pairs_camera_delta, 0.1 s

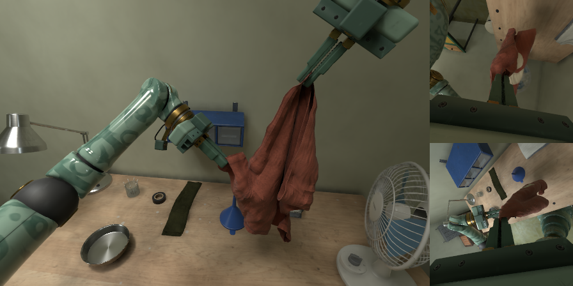R 158 -113 321, -41 60 69, 77 63 -9, 3. L 18 40 436, 72 70 -1, 36 -36 86, 3. Base. Head 8 27. Camera 1523, 0 -89 -46

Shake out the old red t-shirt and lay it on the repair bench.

R: position x=+6 y=+18 z=+3 rotation rx=-4.0 ry=+3.5 rz=+5.2 grip=+2 | L: position x=-10 y=-6 z=-7 rotation rx=+2.5 ry=-3.2 rz=+2.9 grip=+3 | base forward=+0 left=+0 turn_left=+0.0 | head pan=-0.1 tilt=-0.1
